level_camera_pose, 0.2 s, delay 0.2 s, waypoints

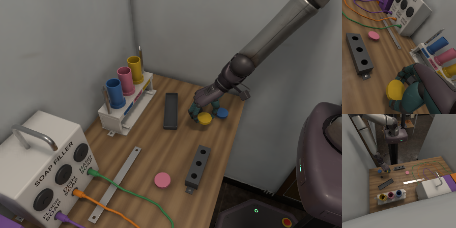R 123 653 592, 1 100 0, -98 1 -21, 45, tips 15 13 124, 24 73 125, 6 74 125, -10 41 57, -21 41 52. Base. Camera 735, 0 73 68, 100 0 0
R531663398501600500402501479045t500500500i500500500m500500500r500500500l500500500 B500500500

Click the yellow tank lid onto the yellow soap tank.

R517654407500600500401500487030t504546485i497477493m499477491
